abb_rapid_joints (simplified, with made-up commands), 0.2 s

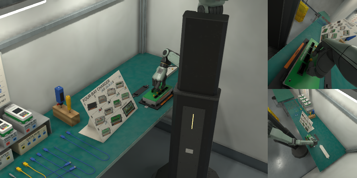R joints -43 4 82 34 -105 -116, 247 300 58, -2 1 -100, -95 30 3, 14, tips 22 32 128, 23 77 130, 8 53 81, -14 50 72. Torso joints 831. Base. Camera -1892 -173 1428, 81 25 -53, 30 -95 0
MoveAbsJ [-43.5,4.4,82.2,34.2,-104.7,-115.7], v10, fine, tool0;
g_MoveTo 14.4;
Set_thumb [22.3,31.5,128.0];
Set_index [23.5,77.2,129.7];
Set_middle [8.3,52.8,81.5];
Set_ring [-13.6,49.9,71.9];
Set_torso [831.0];
Set_base [0.0,0.0,0.0];

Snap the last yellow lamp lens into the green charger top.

MoveAbsJ [-40.6,4.2,85.9,35.3,-105.6,-111.2], v150, fine, tool0;
g_MoveTo 15.0;
Set_thumb [22.3,33.5,129.0];
Set_index [22.5,80.2,130.6];
Set_middle [8.3,52.9,88.5];
Set_ring [-13.6,48.9,77.9];
